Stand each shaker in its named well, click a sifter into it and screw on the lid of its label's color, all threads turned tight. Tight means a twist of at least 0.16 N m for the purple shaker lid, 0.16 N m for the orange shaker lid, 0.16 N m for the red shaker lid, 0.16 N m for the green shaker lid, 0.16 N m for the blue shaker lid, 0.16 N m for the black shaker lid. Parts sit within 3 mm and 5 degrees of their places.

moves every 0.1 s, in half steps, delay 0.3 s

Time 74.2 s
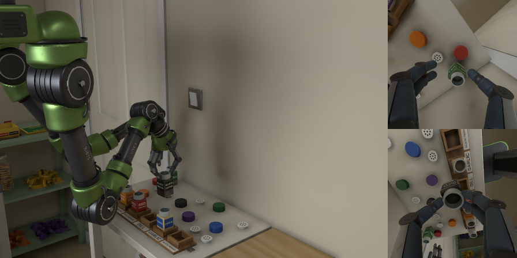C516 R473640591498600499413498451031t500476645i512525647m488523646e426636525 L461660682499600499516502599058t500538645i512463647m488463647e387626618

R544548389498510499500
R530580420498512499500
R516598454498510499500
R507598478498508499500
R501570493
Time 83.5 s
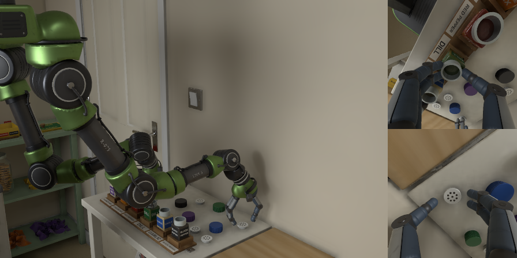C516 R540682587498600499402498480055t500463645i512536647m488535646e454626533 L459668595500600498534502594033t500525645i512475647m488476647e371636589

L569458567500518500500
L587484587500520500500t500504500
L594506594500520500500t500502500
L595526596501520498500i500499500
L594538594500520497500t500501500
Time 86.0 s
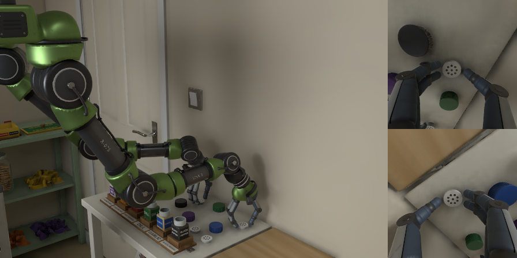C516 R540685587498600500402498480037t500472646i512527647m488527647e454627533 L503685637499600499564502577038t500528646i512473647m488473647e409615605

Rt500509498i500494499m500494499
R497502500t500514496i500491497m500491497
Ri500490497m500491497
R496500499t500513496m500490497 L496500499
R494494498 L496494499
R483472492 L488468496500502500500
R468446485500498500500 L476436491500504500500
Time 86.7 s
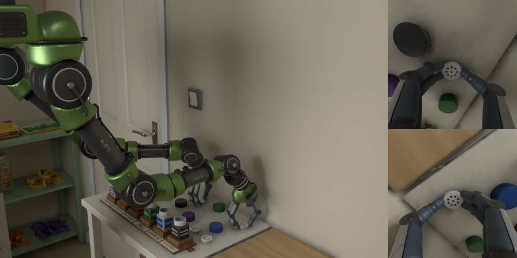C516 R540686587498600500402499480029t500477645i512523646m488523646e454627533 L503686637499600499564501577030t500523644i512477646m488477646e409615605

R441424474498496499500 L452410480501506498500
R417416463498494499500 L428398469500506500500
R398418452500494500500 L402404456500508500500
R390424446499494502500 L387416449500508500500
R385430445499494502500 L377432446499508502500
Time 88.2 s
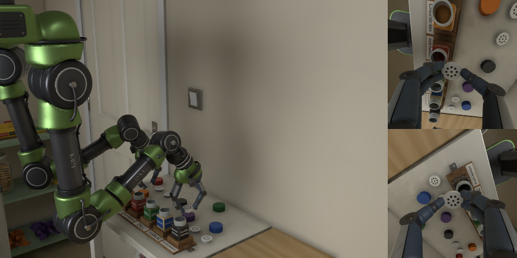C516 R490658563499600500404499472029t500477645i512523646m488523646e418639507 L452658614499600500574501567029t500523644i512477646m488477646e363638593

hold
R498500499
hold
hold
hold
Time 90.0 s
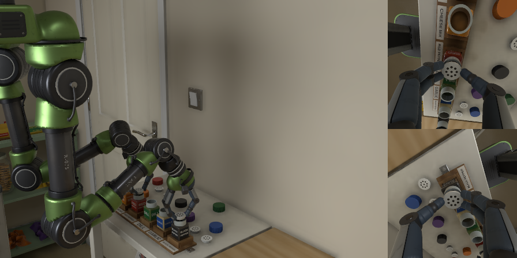C516 R486663561498600500405498470029t500477645i512523646m488523646e412639501 L446663611498600499575502566029t500523644i512477646m488477646e354639592

hold
L498504499
hold
hold
R498502499t500506499i500495499m500495499 L498502499t500495499i500505499m500505499
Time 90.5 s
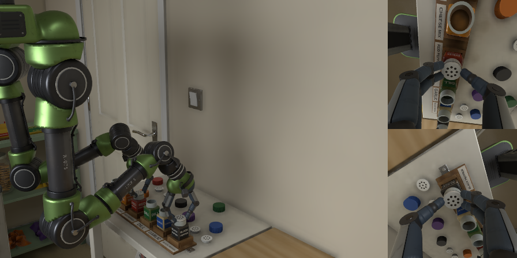C516 R486665561498600500405498470029t500477645i512523646m488523646e411639501 L446665611498600499575502566029t500523644i512477646m488477646e353639592

R498500499t500499500i500499500m500499500 L498500499t500501500i500501500m500501500
R498498499t500498500i500501500m500501500 Lt500502500i500498500m500498500
R498496499t500497500i500503500m500503500 L498496499501502498500t500502500i500497500m500497500
R498484499t500497500i500504500m500504500 L498484499t500503500i500496500m500496500
R494472498t500494500i500507500m500507500 L495472496t500506500i500493500m500494500
R478468493 L481470485500500500500i500495500
R459476488t500496500 L468478472m500496500
R451490484 L462490467t500502501
R453500486 L465500470
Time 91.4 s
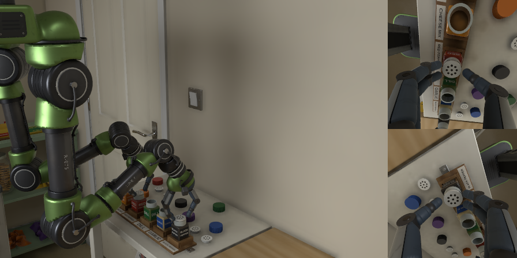C516 R485663561498600500405498470041t500471645i512529647m488529647e412639501 L446663611498600499575502566041t500529645i512471647m488472646e354639592

R467512490 L475512480
R484520495 L486520489
R494526498 L494524495
R497528500 L497530498
R497534500t500499501 L497536498
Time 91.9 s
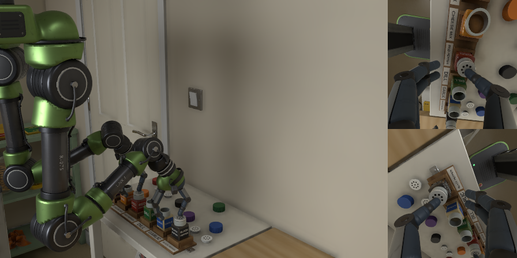C516 R478662559498600500405498470046t500468645i512532646m488531646e408638496 L440662606498600499575502566046t500532646i512469647m488469646e349639592

R496540499499500504500t500498502 L496542499
Lt500500501
Rt500497503
L498538499t500500502
hold
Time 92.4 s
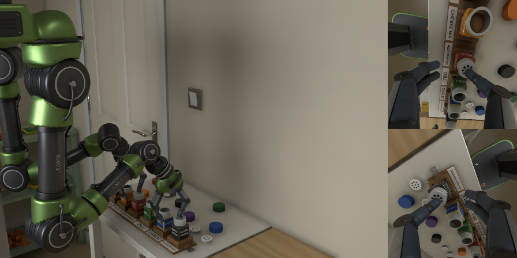C516 R478663559502600502404502471045t500469644i512532646m488531646e406638494 L440663606502600502575497566047t500533644i512469647m488469646e346639592

R500536500t500497503
Lt500500503
R500532500t500492503i500504500m500505500 L497532500t500505503i500495500m500495500
R500510500t500490503 L498510499
R503486500496502512500t500489504m500504500 L500486503t500506503
R522476505497516510500t500489503i500502500 L514474521493498509500t500506503
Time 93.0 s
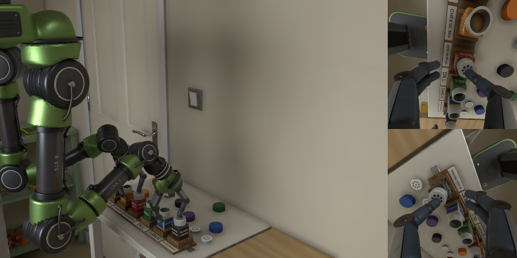C516 R478663559503600502404504471046t500469644i512532646m488531646e405638493 L440663606503600503575496566047t500533644i512469647m488469646e345639592

R547472509498530509500t500490502 L531466545495494506500
R568470513499542504500t500499499 L548470571498492503500t500501500
R582470516500548503500t500504498 L556482590499490502500t500498498
R589474517500550500500t500505498 L564498604499490502500
R592482516500550500500t500504499 L567510609500490500500
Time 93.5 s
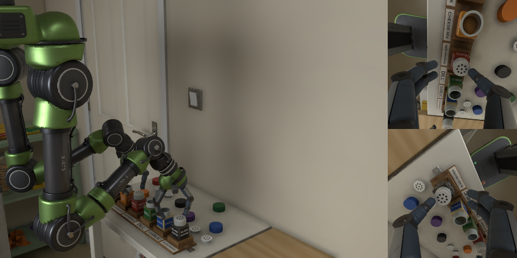C516 R481660560499600501402499480062t500457648i512535646m488536646e409639497 L442660609499600500574501567059t500540648i512464646m488465646e350639592

R589494517498550499500 L569522610500492500500
R582506516498550499500 L567530609501492498500
R564526512498550499500 L565540608501492498500
R547550509498550499500 L562552602501492498500
R528582504500546500500 L557566593501492498500
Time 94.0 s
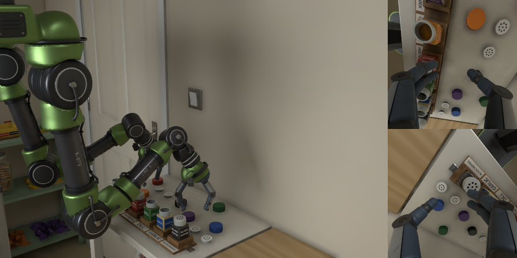C516 R497656563498600501401498510056t500463646i512536646m488536646e424639512 L454660628498600499570502571056t500537646i512464646m488464646e366637596

R514606501500542500500 L550580582501492498500
R503614500501532498500 L537584560
R498602499500522497500 L523580539502494497500
R497570498500512497500 L511556519
hold
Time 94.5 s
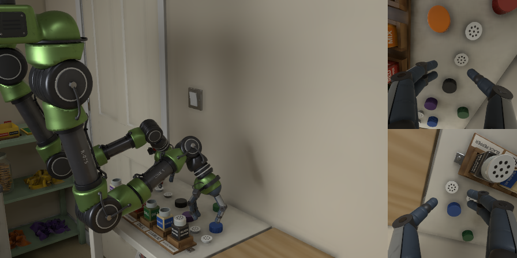C516 R507670565498600501410498544056t500463646i512536646m488536646e430637517 L468672649498600498566503575056t500537645i512464646m488464646e378633604

hold
L498504499
L498502499500500500500
hold
R499502502t500505500i500496500m500496500 L498502499t500496500i500504500m500504500
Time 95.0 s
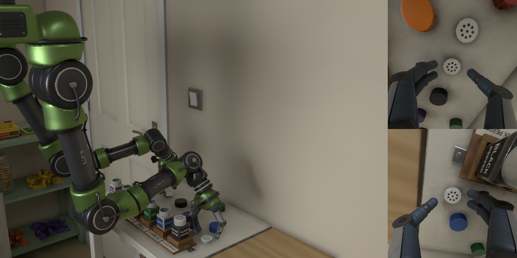C516 R507681564499600501414499551056t500463646i512536646m488536646e428638516 L470681653499600499564501577056t500537645i512464646m488464646e380632606

R499516502t500512500i500488500m500488500 L498516499t500488500i500512500m500512500
R499532502500500503500t500512500m500488500 L498530499497500500500t500488500i500512500
R498534499t500511500i500489500m500488500 L498532499t500488500i500512500m500511500
R498524499t500505499i500497500m500497500 L497524500t500496499i500503500m500502500
Rt500501500m500498500 Lt500499500m500502500
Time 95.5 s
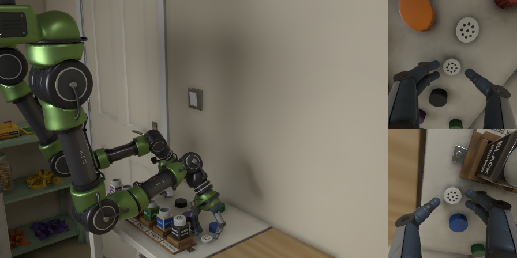C516 R507682564499600501414499551047t500468646i512532647m488532647e428638516 L470682653499600499564501577048t500533646i512468647m488468646e380632606

Rt500505498i500497499m500497499 Lt500496499i500503499m500502500
Rt500510497i500492498m500493498 Lt500492498i500508498m500506499
Rt500514495i500488497m500489497 Lt500487496i500511497m500510497
Rt500513496 Lt500486496i500511497m500510497
Lt500487496i500511497
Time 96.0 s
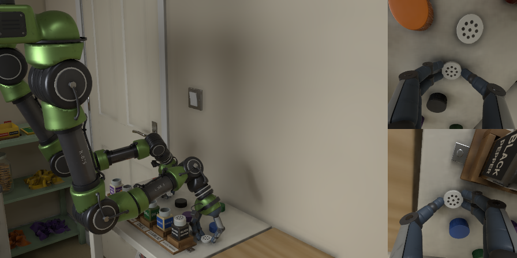C516 R507686564498600501414498551031t500476645i512525647m488523646e429638516 L470686653499600498564502577032t500524645i512476647m488476647e380632606

L497502498
R497496500 L495496496
R490472503500496500500 L488474493
R481444511500492500500 L477448484500502500500
R469416529500486500500 L457422471500504500500
R455404551500482500500 L435410456500506500500
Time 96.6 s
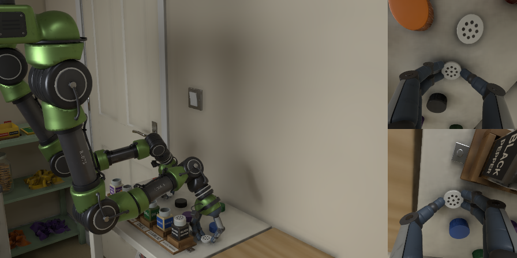C516 R507686565498600501414498551029t500477645i512524646m488523646e429638516 L470686653499600498564502577029t500523645i512477646m488477646e380632606

R444404568500480500500 L418408446500506500500
R434412578500478500500 L409414441500506500500
R420420566500478500500 L404422437500508500500
R403428546500476500500 L400430434499508502500
R388442513500474500500 L394440431499508502500
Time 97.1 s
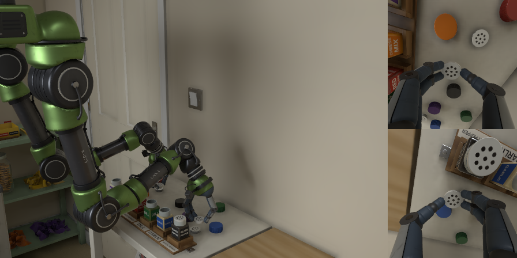C516 R500670573498600501409498542029t500477645i512524646m488523646e429637518 L460671646499600498566502575029t500523645i512477646m488477646e373635602

R380458487500474500500 L392452430499508502500
R394488480500474503500 L406480439
R417512486500478503500 L427506450499506502500
R451520494500484503500 L455516470
hold
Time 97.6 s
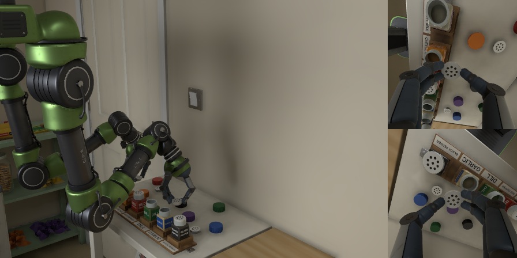C516 R481658579499600500403499526029t500477645i512524646m488523646e424638518 L440659633499600498570502571029t500523645i512477646m488477646e356639595

R492506501
hold
L497500498
hold
hold
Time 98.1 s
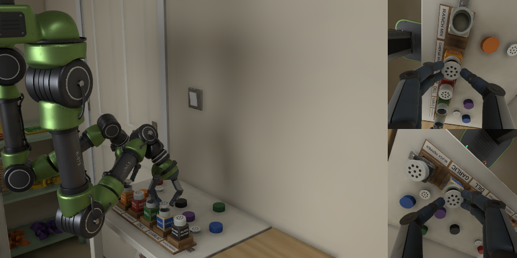C516 R472660578498600500402498517029t500477645i512524646m488523646e419639511 L433660628499600498571502570029t500523645i512477646m488477646e346639591

hold
R500504500 L500502500502500501500
R501508498 L501506498
R501514498497500500500 L501512498
R500518497 L500518497t500489497
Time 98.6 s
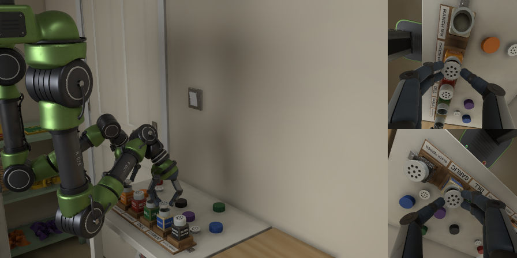C516 R472660578497600500402497517029t500477645i512524646m488523646e419639511 L432660628499600498571502570029t500523645i512477646m488477646e346639591

R498518499 L498520499
R498518499 L497520498
R498516499 L498516499501500498500
R498514499 L498512499
L498508499
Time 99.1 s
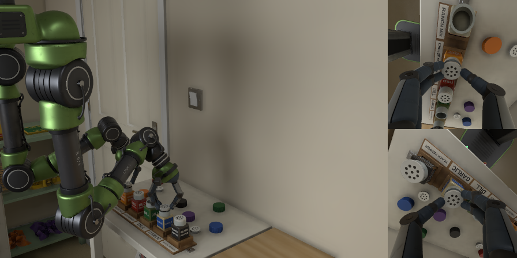C516 R473663578497600499402497517029t500477645i512524646m488523646e419639511 L433663628498600499571502570029t500523645i512477646m488477646e346639591

L498504499
hold
Rt500511497i500488496
hold
hold
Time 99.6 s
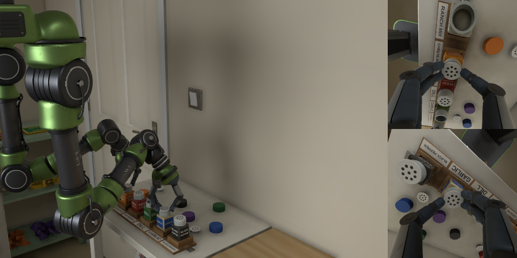C516 R472665578497600499402497517029t500477645i512524646m488523646e419639510 L433665628499600499572502570029t500523645i512477646m488478646e344639591

R498502499t500506499i500494499m500495499 L498502499t500494499i500506499m500505499
R498500499t500501500i500500501m500501500 L498500499t500499500i500501500m500501500
Rt500499500i500502500m500502500 Lt500501500i500498500m500498500
R498496499t500497500i500503500m500503500 L498496499t500503500i500497500m500497500
R498484499t500496500i500504500m500504500 L498484499503500500500t500504500i500496500m500496500
R496472499t500493500i500506500m500507500 L497472495t500507500i500494500m500493500
R476470501t500494500 L482470484
R456478504i500503500 L469478471500500500500
R448490505t500498500 L463492466
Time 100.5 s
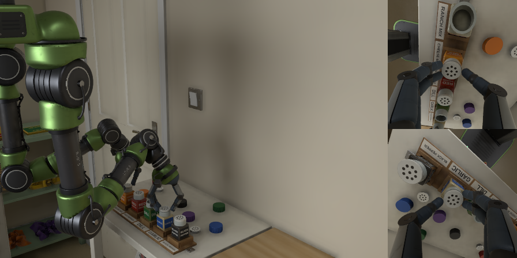C516 R473665578497600499402497517035t500474645i512527647m488526646e419639510 L433665628498600499572502570036t500527645i512474647m488475646e344639591

R452502503 L465502467
R468512502 L476512479
R483520502500500500500 L487520487
R494524501 L497524495
R497528500 L498530496
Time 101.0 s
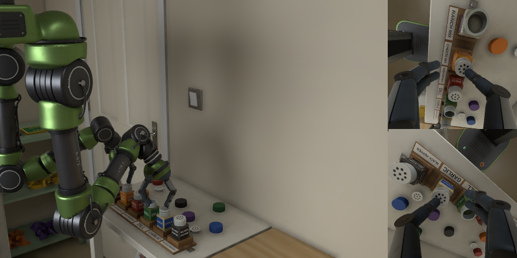C516 R465661579498600499402498517046t500468645i512531647m488531646e418639510 L427661623499600500572501570047t500532645i512469647m488469646e340639589

R497536500 L497536498t500501501
R498540499 L497540498
R498538499t500500502
L498538499t500501502
Rt500500503 Lt500500503
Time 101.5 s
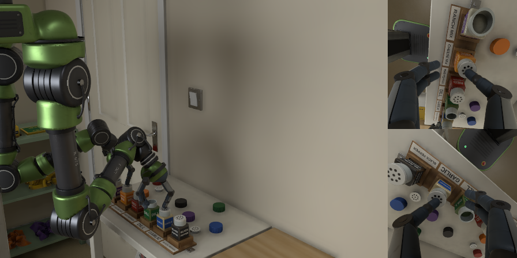C516 R464663579501600500402501518047t500467644i512531647m488532646e417639508 L427663622501600502571497570047t500532644i512469647m488469646e336638589

R500536500t500500504
hold
Lt500501503
R500534500t500495503i500505500m500504500 L498532499t500506503i500495500m500495500
R500512500t500494503 L500510500t500507504
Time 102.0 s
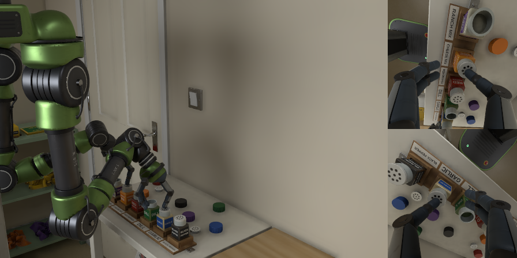C516 R464663579503600500402503517047t500468644i512531647m488532646e417639508 L427663622504600504571495570047t500532644i512469647m488469646e335638588

R504488498t500493503m500504500 L503486502t500508503
R524472499500504513500t500493503 L517474521491494511500t500507503
R551462500501508508500 L532466543494484508500t500507502
R580464502501514506500t500497500 L550470570495476503500t500501499
R601474501502516501500t500501498 L562482587499472502500t500498498
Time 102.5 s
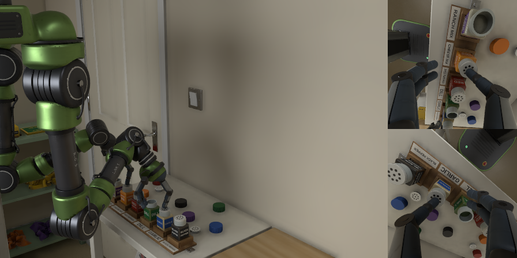C516 R463662579501600499401501517054t500465647i512536647m488535646e417639509 L426662622501600502571498570055t500536647i512465647m488464646e336639589

R616492502500518500500t500503497 L569498600500472500500t500497498
R621510501501518498500 L574510604500472500500
R617536503501520498500 L575522608500472500500t500499499
R603558502501520498500 L575530605500474500500
R571586500501520498500 L572540603501474498500
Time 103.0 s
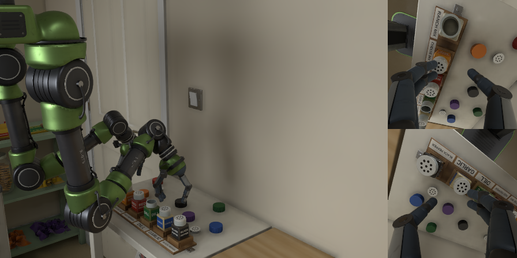C516 R481657580498600500404498527057t500462646i512536647m488536646e423638517 L438659637499600499559501581057t500538646i512464647m488464646e353639594

R538604500501518498500 L568550597501474498500
R512604497500514497500 L562566590501474498500
R502590497 L555578579501476498500
R498560499 L540584559503480500500
R498534499501502498500 L526580538503486500500
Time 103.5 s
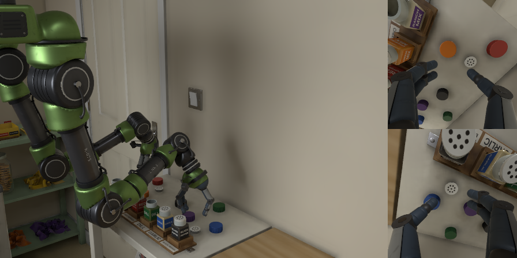C516 R498672580498600500408498539056t500463645i512536647m488536646e430636522 L453666658499600498543502590056t500537645i512464647m488464646e371635604

L511558519
R497504498 L503532505501496498500
hold
hold
hold
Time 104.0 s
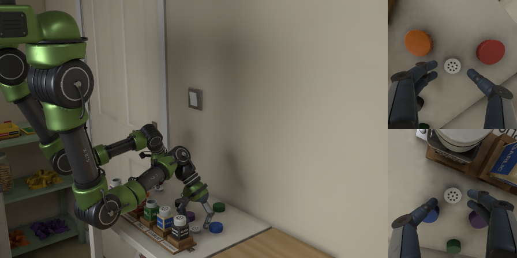C516 R498682580499600500409499542056t500463645i512536647m488536646e429637521 L460681668498600499533502594056t500537645i512464647m488464646e379632610

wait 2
R500514500t500504500i500496500m500496500 L498516499t500496500i500504500m500504500
R500528500502500501500t500512500i500488500m500488500 L498530499498498499500t500488500i500512500m500512500
R498532499i500488500 L498534499t500488500i500512500
R498524499t500511500i500488500m500488500 L498524499t500489500i500512500m500512500
Rt500503499i500497499m500498499 Lt500497499i500503499m500502499
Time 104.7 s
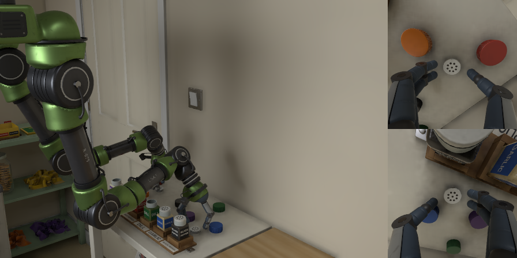C516 R498682580499600500409499542055t500464645i512535647m488535646e428637521 L460682668499600499533501595055t500536645i512465647m488465646e379632609

Rt500499500i500499500m500498500 Lt500493498i500506499m500505499
Rt500504499i500497499m500497499 Lt500488496i500509497m500508498
Rt500509498i500493499m500493499
Rt500514496i500489497m500490498 Lt500488496i500510497m500508498
Lt500488497
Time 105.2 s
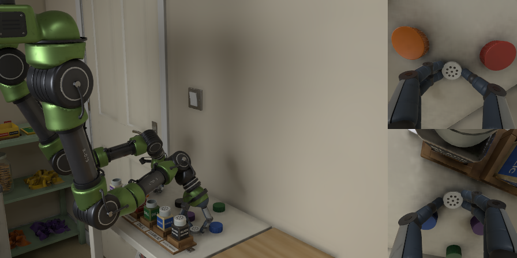C516 R498686580498600501409498542033t500474645i512524646m488524646e428637520 L460686668500600498532502595032t500525645i512476646m488476646e379632610

R498500499
R497494500m500491497 L497496498
R489470504500494500500 L489472491500502500500
R476444514500488500500 L478442485500504500500
R462420536500482500500 L457414474500506500500
R445410556500478500500 L433404462500508500500
R436410574500476500500 L416404452500510500500
R425416579500476500500 L404412444500510500500
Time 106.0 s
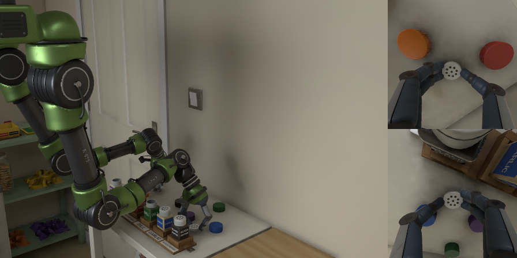C516 R497683581498600501408498540029t500477645i512523646m488523646e428637520 L459683667500600498532502595030t500523645i512477646m488477646e378632609

R411422565500474500500 L395422440500510500500
R395428542500472500500 L390432436499510502500
R382440511500472500500 L385444432499512502500
R377454487500472500500 L384458431499512502500
R390482482502472501500 L397486439499512502500
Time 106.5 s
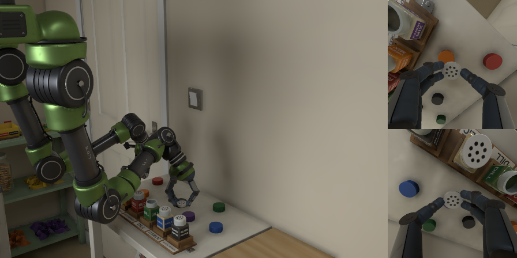C516 R484666594499600500403498525029t500477645i512523646m488523646e428636526 L443665659500600499538501592030t500523645i512477646m488477646e366637602

R413506487500474503500 L420510452499510502500
R447516494 L451518472
R476514499499490502500 L477514484
hold
hold
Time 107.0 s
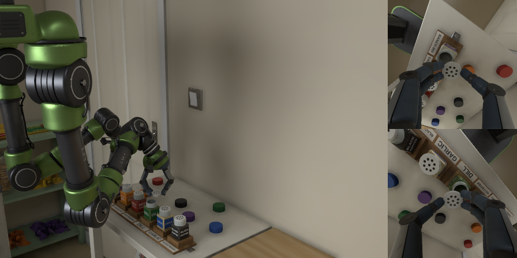C516 R462658595499600500400499505029t500477645i512523646m488523646e421638521 L422658647500600499545501589030t500523645i512477646m488477646e348639592

R497500498
hold
hold
hold
R500502497502500501500 L497504500
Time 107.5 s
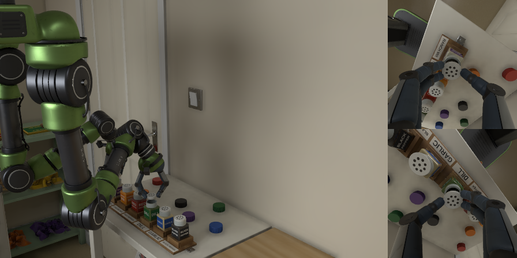C516 R460660595498600500400498501029t500477645i512523646m488523646e420638519 L420660645499600498546502589030t500523645i512477646m488477646e344639590

R500508497 L499508502
R501514496 L497514500
R500518497 L498516499
R500520497 L497518498
R498518499 L498518499
